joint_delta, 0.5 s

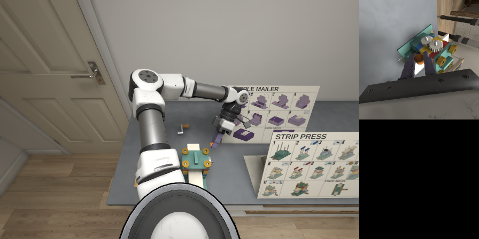R joints -21 98 108 102 58 101 23, 566 -149 123, -54 36 -76, -81 5 59, 21. Torso joints 685. Base. Head 0 50. Camera 247 0 672, 64 0 -77, 0 -100 0

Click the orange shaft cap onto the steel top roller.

R642517605499404520467479 T502 B500500500
